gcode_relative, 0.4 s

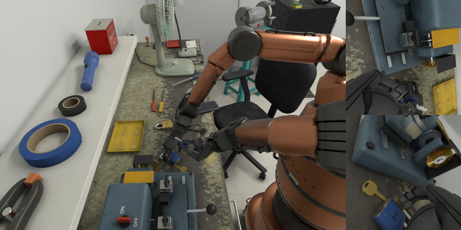R 599 -112 27, 4 -2 -100, 70 71 2, 62, tips 13 2 105, 20 76 105, 5 77 105, -8 34 56. L 546 -22 198, 72 -67 -19, -5 -32 95, 1, tips 13 -31 104, 20 -45 105, 6 -44 105, -8 -36 47. Camera 546 473 768, 5 -75 -66, -100 -1 -7

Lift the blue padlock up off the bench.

T1 G91 G1 X0.6 Y-0.2 Z-10.4 A0.0 B0.0 C0.0 S61.7
T2 G91 G1 X0.0 Y0.0 Z0.0 A0.0 B0.0 C0.0 S0.0
